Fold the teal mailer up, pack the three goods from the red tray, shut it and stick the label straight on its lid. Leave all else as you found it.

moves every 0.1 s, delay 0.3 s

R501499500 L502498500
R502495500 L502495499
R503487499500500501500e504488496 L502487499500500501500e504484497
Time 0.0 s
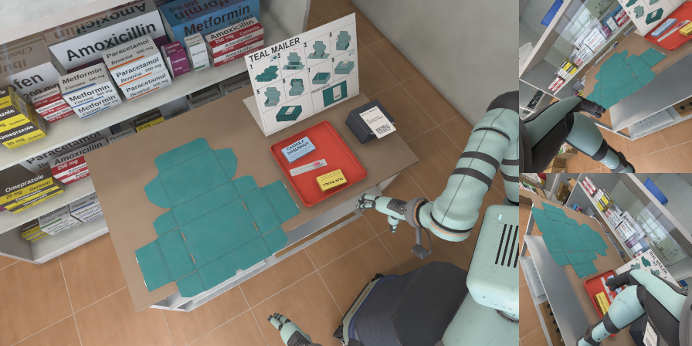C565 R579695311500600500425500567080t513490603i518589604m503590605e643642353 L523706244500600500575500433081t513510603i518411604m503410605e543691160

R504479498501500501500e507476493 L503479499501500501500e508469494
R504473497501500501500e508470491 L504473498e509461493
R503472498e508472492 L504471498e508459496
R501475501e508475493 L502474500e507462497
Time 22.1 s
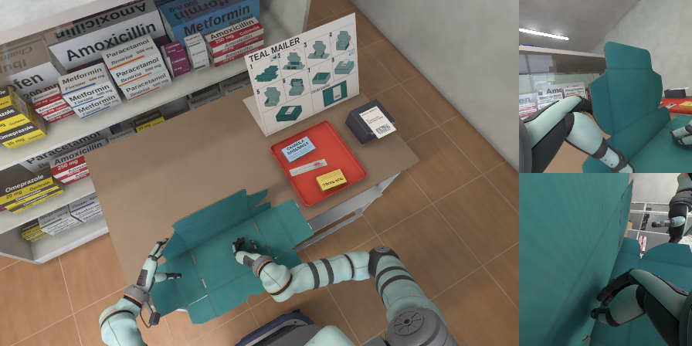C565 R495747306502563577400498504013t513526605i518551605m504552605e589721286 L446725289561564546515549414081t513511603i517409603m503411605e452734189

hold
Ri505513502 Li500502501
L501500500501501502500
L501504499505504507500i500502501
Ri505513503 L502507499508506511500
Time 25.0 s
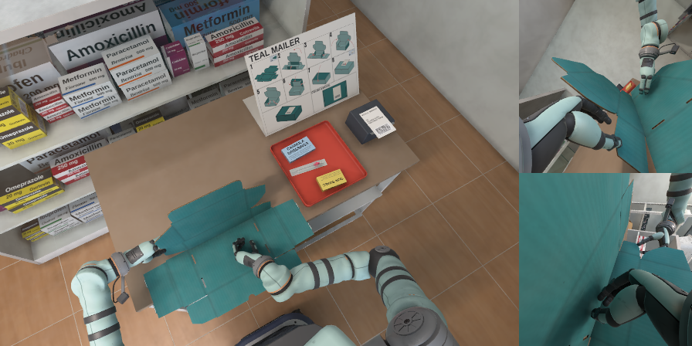C565 R495747306502564577400498504013t513526605i518552605m504552605e589721286 L435732300544583534435556449026t514473606i517442605m504426605e427717210

L487510511498499504500t498525504i501487501m500498501
Ri506517503 L488505501497499505500t499515503i501495501m500503501
L488502490496498505500t499514501i501492500m500497500
L487501480495498506500t500504500i500499500m500501500
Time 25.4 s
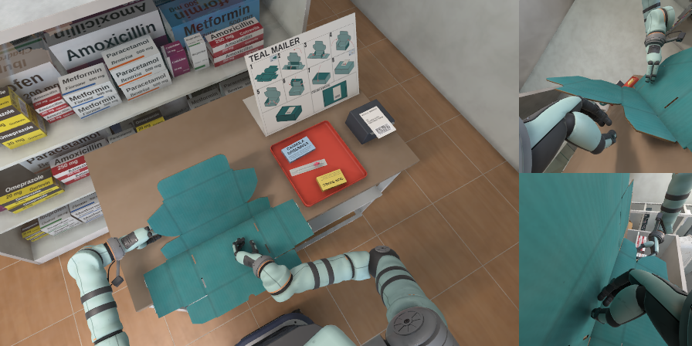C565 R495747306502564577400498504013t513526605i518552605m504552605e589721286 L429737310544584533434555449019t514469602i517442605m504433605e427709223

L486499471494498508500t500502500i500499500
L487499467493498508500
L493500479
L498500494499500501500
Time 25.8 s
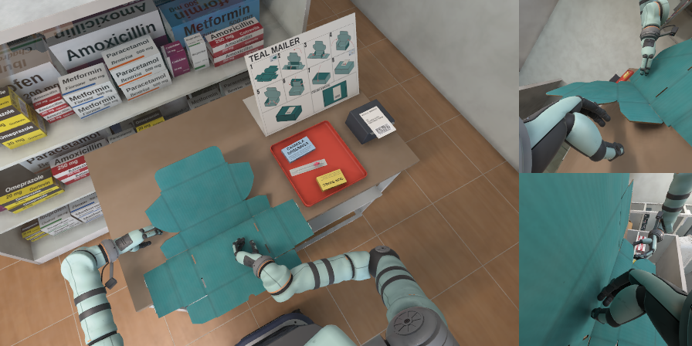C565 R495747306502564577400498504013t513526605i518552605m504552605e589721286 L423738306536589529431546444041t512487605i518433605m504433605e424709220

hold
hold
hold
Ri506518502
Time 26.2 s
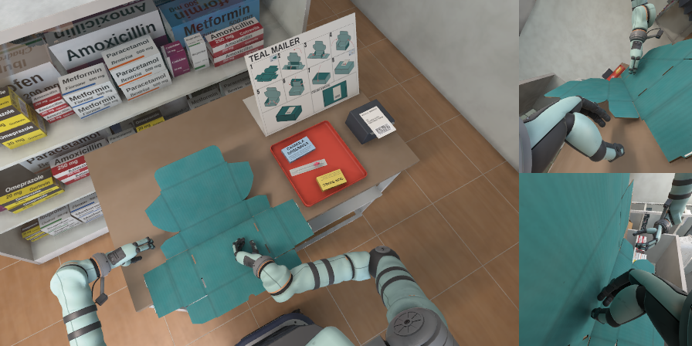C565 R495747306502563577400498504013t513526605i518552605m504552605e589721286 L419738297529593524429538441040t513487605i518434605m504434605e421711210

L499500502
hold
L499500501
hold
hold
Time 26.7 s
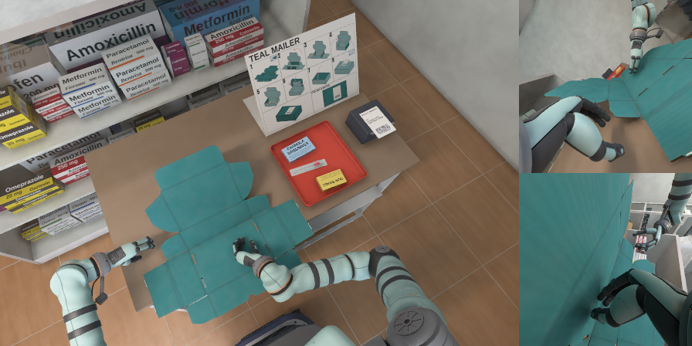C565 R495747306502564577400498504013t513526605i518552605m504552605e589721286 L419738297529593524429538441040t513487605i518434605m504434605e421711211

Ri506518503 L501502502499500501500t500499500i500501500
L504516511497500504500t500496500i500502500m500501500
L507528517495500506500t501490498i500506499m500503499
L513521508496500504500t500499500i500501500m500501500
L517506494t500502500m500501500
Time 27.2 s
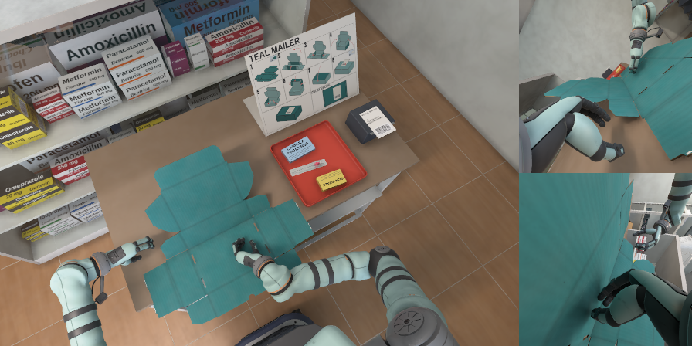C565 R495747306502564577400498504013t513526605i518552605m504552605e589721286 L419739297528593524429537440040t513487605i518434605m504434605e421711211

L517490480500499500500e503516473
L518480473501498499500t500504500
Ri507519502 L526478476500497500500
L535481484498495501500t500501500
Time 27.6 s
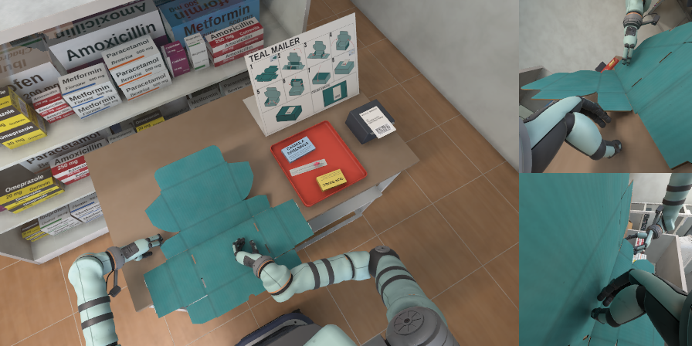C565 R495747305502564577400498503013t513526605i518552606m504552605e589721286 L423747301523595519427530439032t513481604i518437605m504436605e424713214

L540486496498493501500
L541491507498491501500
L539497518497489502500e517510512
L534504526496488502500m500499500e520509521
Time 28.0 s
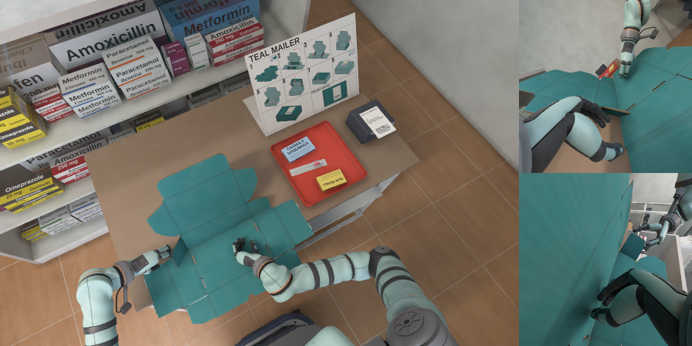C565 R495747305502563577400498504013t513526605i518552605m504552605e589721286 L436738290521596520430529434037t512486604i518436605m504436605e425718200

Ri507519502 L525511528496489503500e519506523
L515513524497491503500t500502500i500497500m500495500e517504520
L508502509497495502500
L506490493497498502500m500495501
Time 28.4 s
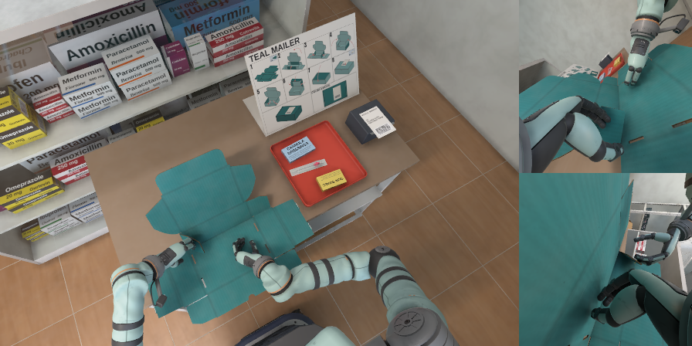C565 R495747305502564577400498504013t513526605i518552605m504552605e589721286 L453737297514597518441523423037t512486604i518436605m503437605e431722204

L512490483497499507500t500504500i500496500m500493500
L521495480496500511500
L524499484495500513500m500495500
Ri507519502 L521501490492500513500m500499500
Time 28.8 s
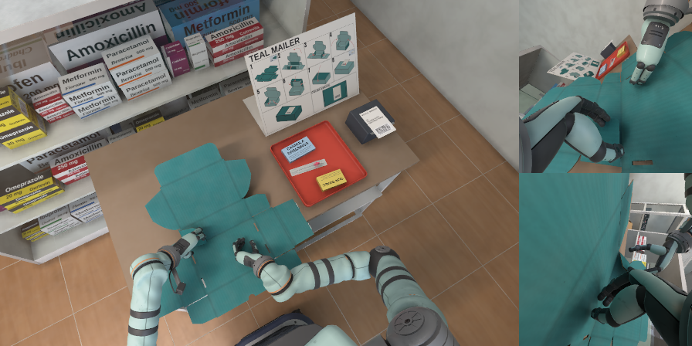C565 R495747306502564577400498503013t513526605i518552605m504552605e589721286 L458738301509599514448517417042t512487604i518433605m503433605e434723209

L512505496488499510500m500502500e504495521
L503509501485499505500m500503500e504492523
L500514502486499502500
L499519501490499501500
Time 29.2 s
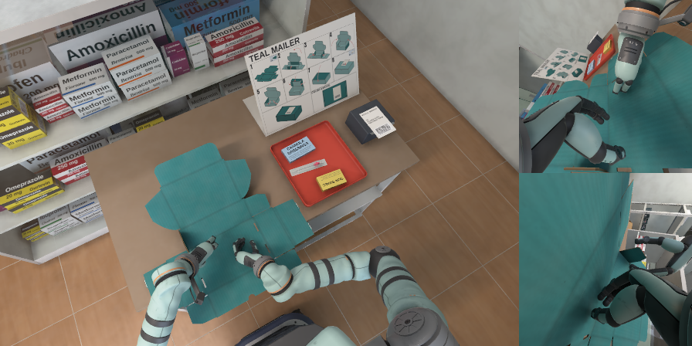C565 R495747306502564577400498504014t513526605i518552605m504552605e589721286 L466737294492599508446503416049t512490604i518430605m503427605e435723210

L500520500495500500500
L500517501498500500500
L499511500
hold
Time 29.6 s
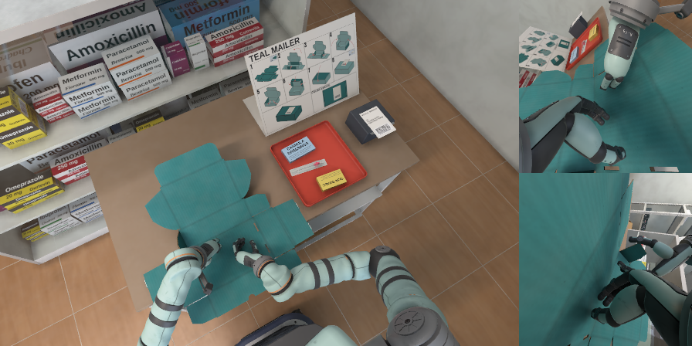C565 R495747306502564577400498503014t513526605i518552605m504552605e589721286 L467744293484598487449480417048t512491604i518430605m503430605e437720217

Li501496501
Li501495501
R500508498i507517503
R504497491498499499500 Li501494501
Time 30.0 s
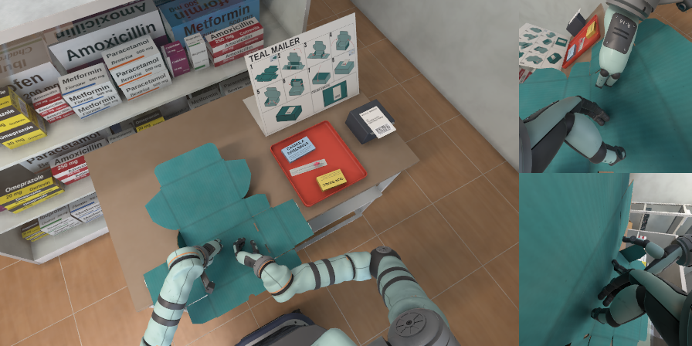C565 R495747306502563577400498504014t513526605i518554605m504552605e589721286 L468746294485598487449481416046t512491604i517433605m503431605e438721217

R508486481498497500500t500498500i507518502m500503500 Li502493501
R511486473498495503500t500497499i505511499e516499496 Li502492501m500498501
R513492466498492507500i497516497m500505500e523497495 Li501491501m500497501
R513497466499491508500t501508497i494507499m500500499e525497494 Li501491501
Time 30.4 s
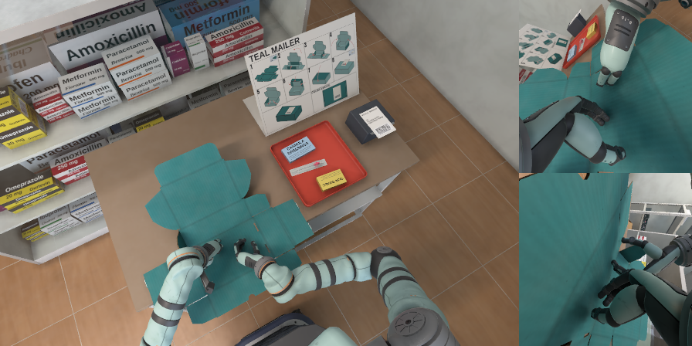C565 R496746304501564577400498503018t513526605i520562608m504552605e590722285 L468747294486598487448481416046t512491604i517434605m503431605e437721216

R511499469498491508500t500494500i494505498m500506500 Li501490501
R509499473498491508500i496494499
R509500476498491507500t499488502i498485499m500507501 Li501489501
R508501479498492507500 Li500489501
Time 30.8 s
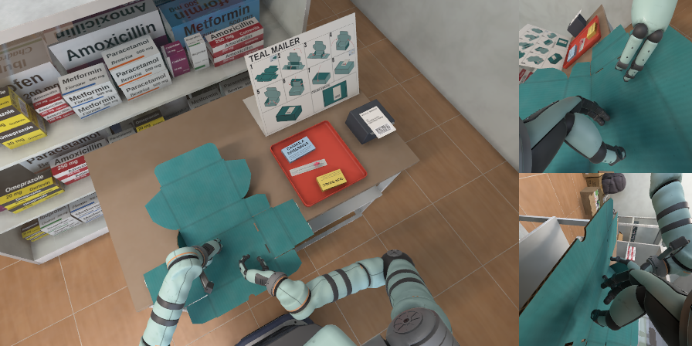C565 R500743292489566575401491494030t513524604i523577607m504556605e599721283 L468746294486598487448481416046t512491604i518433605m504431605e437721216

R507500481498492507500t500493500i500493500m500505500 Li500488501
R507500483498493506500
R507501484498494506500t500498500i501500500m500502500e514493499
R506501485499494506500t500496500i500503500m500504500 Li501487500
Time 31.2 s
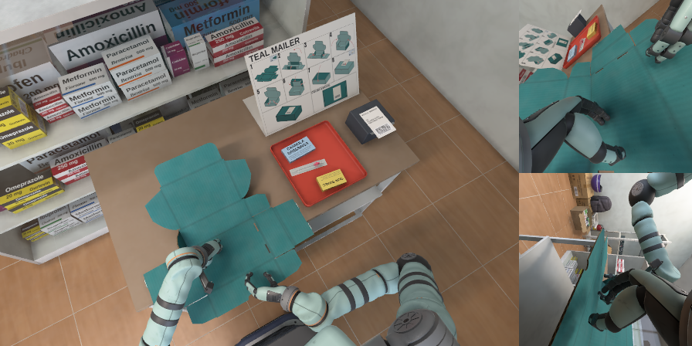C565 R505743279470565570405477480035t512517605i517567605m504562605e608719280 L468746294486598487448481416047t512491604i518433605m504430605e437721216

R505500487499494506500t500497500i500502500m500503500 Li501486499
R505501489498494506500t500494500i500506500m500506500 Li501485499
R504501492498494506500t500498500i500502500m500502500
R503501494498495505500t500494500i500506500m500506500 Li501485499
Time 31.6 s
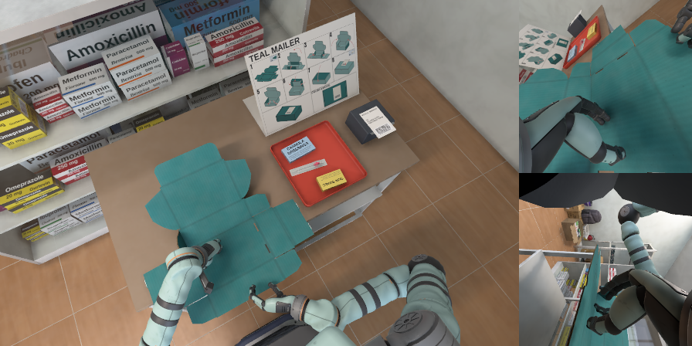C565 R507743272458563565409469472040t512513605i518566606m504566605e614716279 L468746294486598487448482416047t512491604i518433606m504429606e437721216

R502503496498496505500t500498500i500502500m500502500 Li501484499
R499510499499496505500t500494500i500506500m500506500 Lm499500500
R496516501499495506500t500497500i500502500m500502500 Li501483499
R494515503499495505500t500494500i500506500m500506500
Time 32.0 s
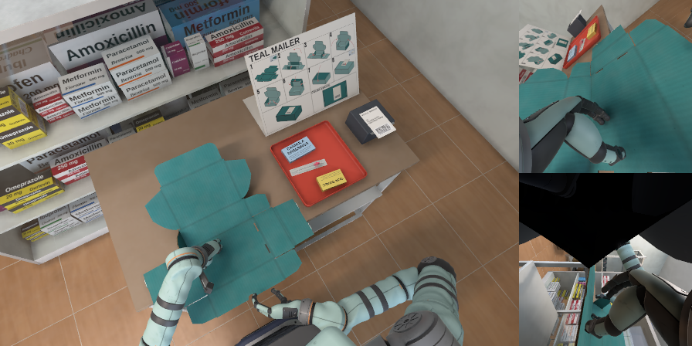C565 R509743267446560559416459465050t512508605i518570606m504571605e619714277 L468746294486598487448482417047t512491604i518433605m504429605e437721216

R492511506499496503500t500497500i500503500m500503500 Li501482499m500501500
R489504508499498502500t500494500i500505500m500505500
R487496510499500501500t500497500
R489484512497505497500t500494500i500505500m500505500e488497517 Li501482499
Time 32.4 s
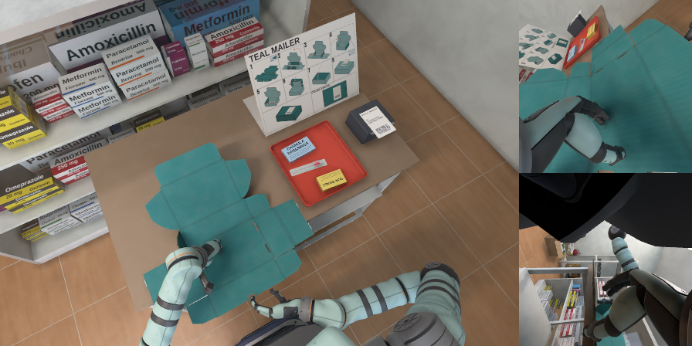C565 R507749267437556554422452460059t512503605i518575606m503576605e621715274 L468746294486598487448481417048t512491604i518432605m503429605e437721216

R492474512493510493500t500497500e486494522 Li500481499
R493476512492511491500t499495500i500505500m500506500e484497519
R491481514492512491500t497498500m500504500e480501515
R491487515491512491500t496497499i500504499m500504500 Li501481498
